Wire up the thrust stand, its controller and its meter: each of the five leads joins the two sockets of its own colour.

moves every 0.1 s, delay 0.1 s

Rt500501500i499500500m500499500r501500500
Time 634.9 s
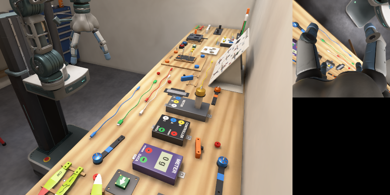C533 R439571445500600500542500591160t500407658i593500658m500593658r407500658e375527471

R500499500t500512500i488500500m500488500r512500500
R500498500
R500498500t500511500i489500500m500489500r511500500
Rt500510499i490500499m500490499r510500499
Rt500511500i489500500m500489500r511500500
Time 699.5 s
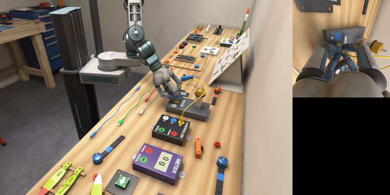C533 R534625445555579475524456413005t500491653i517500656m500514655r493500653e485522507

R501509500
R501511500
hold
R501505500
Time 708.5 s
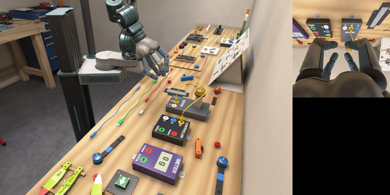C533 R515590439553582478580459543036t500472657i528500658m500527658r472500657e475518517

R491500489500504500500 B497500518
R491500489500504500500 B497500519
R491500489500504500500 B497500520
R490500488499504500500 B497500520
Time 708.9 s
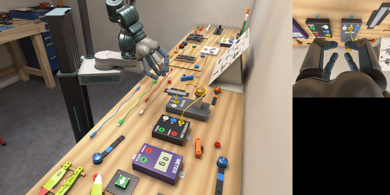C533 R515590439553582479580459543036t500472657i528500658m500527658r472500657e474519517

R490500488499504500500 B497500520
R490499488500504500500 B497500520
R489500487500504500500 B496500521
R489500487500504500500 B496500521
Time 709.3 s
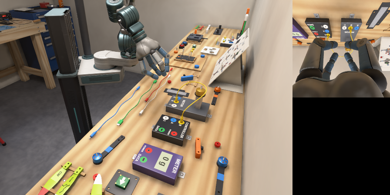C533 R515590439553582478580459544036t500472657i528500658m500527658r472500657e473519518

R489500487500505500500 B496500522
R490500487500505500500 B496500522
R489500486500505500500 B496500522
R487500486500505500500 B497500522
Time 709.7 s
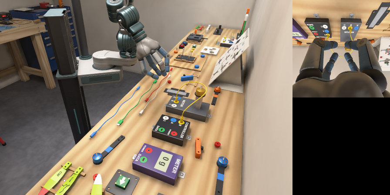C533 R515590439553582478580459543036t500472657i528500658m500527658r472500657e471519518

R488500486500504500500 B497500523
R489500486500504501500 B496500523
R488500486500505501500 B496500523
R488499486500505500500 B496500524
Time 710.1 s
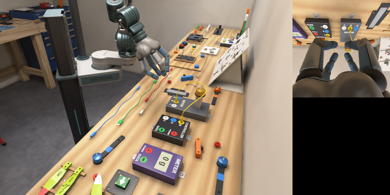C533 R515590440553582479580460544036t500472657i528500658m500527658r472500657e470519518

R489500486500505500500 B496500524
R488500485500505500500 B496500524
R487500484499505500500 B496500524
R487500484499505500500 B496500524
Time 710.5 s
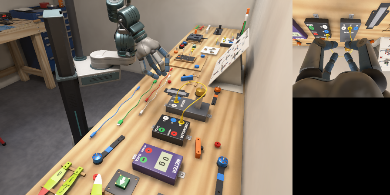C533 R515590440553582479580460544036t500472657i528500658m500527658r472500657e469520518

R487500485500505500500 B495500524
R487500485500505500500 B495500525
R487500485500505500500 B496500525
R487500485500505500500e499506493 B496500525
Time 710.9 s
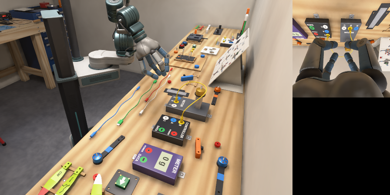C533 R515590440553582479580460544036t500472657i528500658m500527658r472500657e467520518

R487500484500505500500e498506493 B496500524
R486500485500506500500e498503493 B496500525
R487500483500506500500e498501494 B496500525
R488500484500505500500e498501493 B496500525
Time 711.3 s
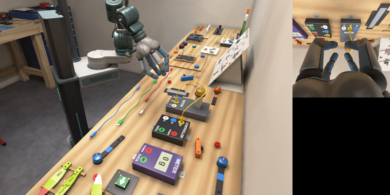C533 R515590440553582479580459544036t500472657i528500658m500527658r472500657e466522518

R487499485499505500500e498500493 B496500524
R486499484500505500500 B496500524
R487500484500505500500 B495500525
R487500485500505500500 B495500525
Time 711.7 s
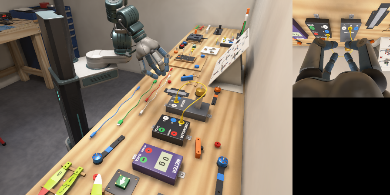C533 R515590440553582479580460544036t500472657i528500658m500527658r472500657e464522518

R487500485500505500500 B496500525
R487500485500506500500 B496500524
R488500484500506500500 B496500524
R487500484499505500500 B496500524
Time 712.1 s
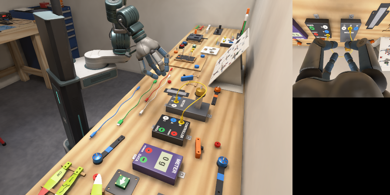C533 R515590440553582479580459543036t500472657i528500658m500527658r472500657e462523518

R487500485499505500500 B496500523
R487500485500505500500 B496500523
R487500485500505500500 B496500523
R487500485500505500500 B496500523
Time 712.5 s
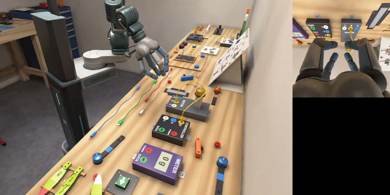C533 R514590439553582478580460543036t500472657i528500658m500527658r472500657e460523518

R487500486500505500500 B496500523
R488500486500505500500 B496500523
R488500485500505500500 B496500522
R488500485500505500500 B497500521
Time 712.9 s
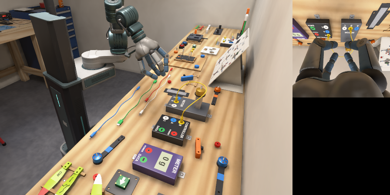C533 R514590439553582478581459543036t500472657i528500658m500527658r472500657e459523518

R488500486500504500500 B497500521
R488499487500504500500 B496500521
R488500486500505500500 B496500521
R489500486500505500500 B497500521
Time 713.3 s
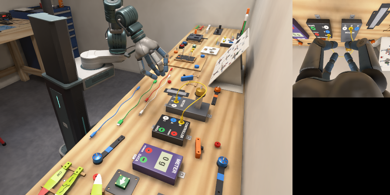C533 R514590439553582478581459543036t500472657i528500658m500527658r472500657e458524517

R490500487500504500500 B497500520
R489500488500504500500 B496500519
R488500487500504500500 B496500519
R489500487499504500500 B497500519
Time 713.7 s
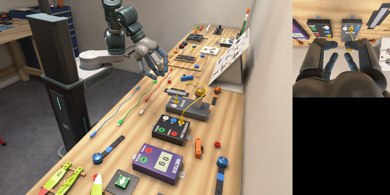C533 R513590438553582478581459543036t500472657i528500658m500527658r472500657e457524516

R491500488499504500500 B497500518
R491499489500504500500 B497500517
R489500488500504500500 B497500517
R490500489500504500500 B497500517
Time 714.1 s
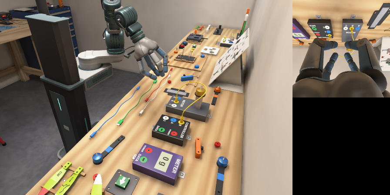C533 R513590438553582478581459542036t500472657i528500658m500527658r472500657e456524516

R491500490500504500500 B498500516
R491500489500504501500 B498500515
R491500489500503500500 B497500514
R491500490500503500500 B497500514
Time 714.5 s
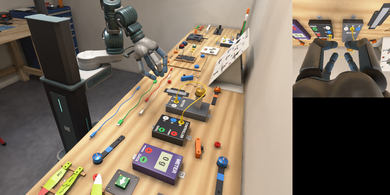C533 R513590438553582477581460542036t500472657i528500658m500527658r472500657e454525516

R491500490500503500500 B498500514
R493500492500503500500 B498500514
R493500492500503500500 B498500513
R493500491500503500500 B498500512
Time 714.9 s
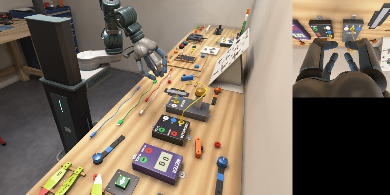C533 R512590437553582477581459542036t500472657i528500658m500527658r472500657e454525516

R493500492500503500500 B498500511
R493500492500502500500 B498500510
R493499492500502500500 B498500510
R494499493500502500500 B498500509
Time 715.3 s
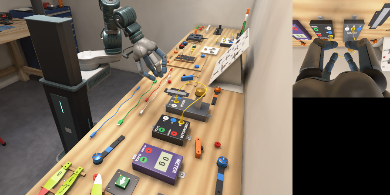C533 R512590436552582477582459541036t500472657i528500658m500527658r472500657e453525515

R495500494500502500500 B499500509
R495500494500502500500 B499500508
R496500495500502500500 B499500507
R496500495500502500500 B499500506
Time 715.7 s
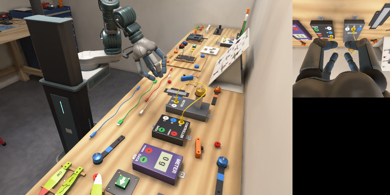C533 R511590436552582477582459541036t500472657i528500658m500527658r472500657e453525514

R496500495 B499500506
R496500496499501500500 B499500506
R497500496500502500500 B499500505
R497499497 B499500504
